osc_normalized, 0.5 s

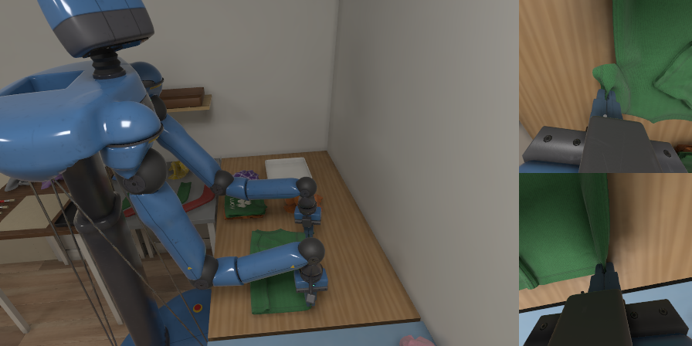R 481 -315 33, 3 0 -100, 97 -22 3, 5. L 581 -68 65, 8 -3 -100, -87 49 -9, 5. Camera 204 -869 895, 20 83 -53, 96 -26 -5

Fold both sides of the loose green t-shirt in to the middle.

[-0.084, 0.021, 0.088, -0.023, -0.094, 0.000, 0.86, -0.255, 0.064, 0.186, -0.051, -0.069, 0.274, 0.86]
